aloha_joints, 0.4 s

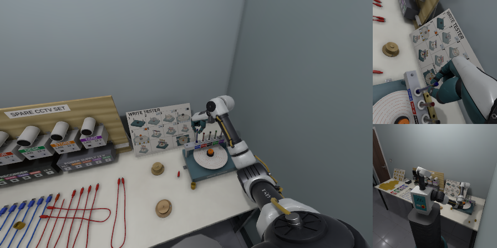R joints 32 33 95 54 -92 -26, 542 -351 243, 3 1 -100, 81 58 3, 0, tips 15 37 124, 16 57 125, 6 45 63, -10 43 56, -22 42 50. Torso joints 421. Base. Camera 71 -44 736, 70 -35 -62, -45 -89 0
[0.564, 0.579, 1.656, 0.944, -1.598, -0.453, 0.00, 0.015, 0.037, 0.124, 0.016, 0.057, 0.125, 0.006, 0.045, 0.063, -0.010, 0.043, 0.056, -0.022, 0.042, 0.050, 0.421, 0.000, 0.000, 0.000]

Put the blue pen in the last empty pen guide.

[0.481, 0.576, 1.658, 0.928, -1.486, -0.502, 0.00, 0.017, 0.047, 0.121, 0.018, 0.047, 0.122, 0.006, 0.045, 0.063, -0.010, 0.043, 0.055, -0.022, 0.042, 0.050, 0.421, 0.000, 0.000, 0.000]
